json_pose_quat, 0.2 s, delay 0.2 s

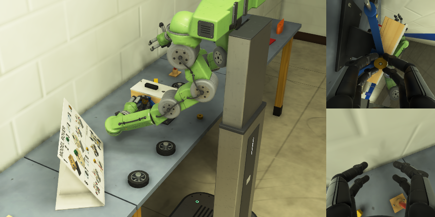R 614 -470 184, 71 -29 -64, -38 -93 0, 57, tips 18 -36 146, 18 36 147, -18 37 147, -18 -37 146. L 382 31 128, 0 -100 -1, 34 -1 94, 8, tips 19 11 146, 18 -13 146, -18 -12 146, -18 12 146. Base. Camera -684 1652 1293, 43 -73 -53, -86 -51 0
{"right": {"position": [0.614, -0.470, 0.184], "rotation": [0.082, 0.888, -0.173, 0.417], "gripper": 0.057, "thumb": [0.018, -0.036, 0.146], "index": [0.018, 0.036, 0.147], "middle": [-0.018, 0.037, 0.147], "ring": [-0.018, -0.037, 0.146]}, "left": {"position": [0.382, 0.031, 0.128], "rotation": [0.694, 0.699, 0.122, -0.122], "gripper": 0.008, "thumb": [0.019, 0.011, 0.146], "index": [0.018, -0.013, 0.146], "middle": [-0.018, -0.012, 0.146], "ring": [-0.018, 0.012, 0.146]}, "base": [0.000, 0.000, 0.000]}

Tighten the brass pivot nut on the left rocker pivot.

{"right": {"ring": [-0.018, -0.036, 0.146]}, "left": {"rotation": [0.683, 0.685, -0.179, 0.180], "gripper": 0.000, "thumb": [0.019, 0.005, 0.143], "index": [0.018, -0.002, 0.141], "middle": [-0.018, -0.003, 0.142], "ring": [-0.018, 0.002, 0.142]}}
